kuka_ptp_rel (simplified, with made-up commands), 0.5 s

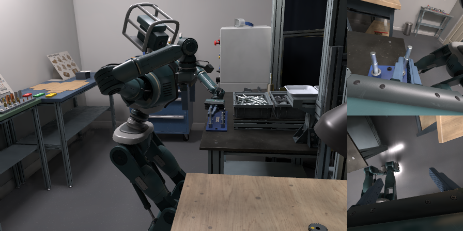R joints -1 107 31 117 -60 107 -144, 309 -368 1098, 0 0 -100, 0 -100 0, 110. L joints 84 81 -117 120 -19 47 -110, 304 166 884, -8 -95 -32, -100 9 0, 11. Torso joints 332. Base. Camera 576 -1472 1410, -27 91 -30, 96 27 -4

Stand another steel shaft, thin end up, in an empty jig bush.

L: PTP_REL {A1 -1.44, A2 -0.91, A3 -0.14, A4 -0.98, A5 0.69, A6 -0.41, A7 -1.89}
L: GRIP(0.0)
